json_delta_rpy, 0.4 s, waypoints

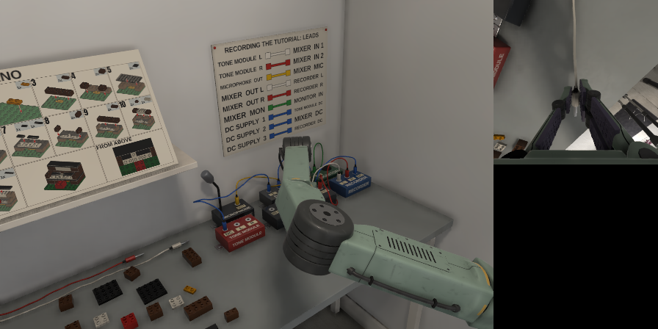R 736 -57 89, -7 3 -100, -91 -41 5, 13. Base. Camera 226 595 706, 66 -61 -43, -70 -71 -8

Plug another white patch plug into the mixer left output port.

{"arm": {"position": {"x": 11.0, "y": -26.2, "z": 37.3}, "rotation": {"roll": -25.0, "pitch": 5.2, "yaw": 9.5}, "grip": 0.06}, "base": {"forward": 0.0, "left": 0.2, "turn_left": 0.0}}
